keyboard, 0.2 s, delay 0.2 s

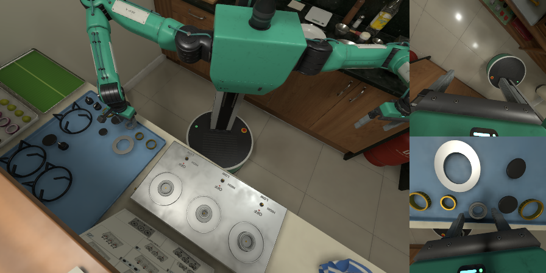R -316 785 474, 0 100 1, -93 0 36, 65. L 712 588 376, 0 100 0, -100 0 6, 110. Base. Camera 833, 6 89 46, 100 -7 0

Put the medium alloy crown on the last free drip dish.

R> f5
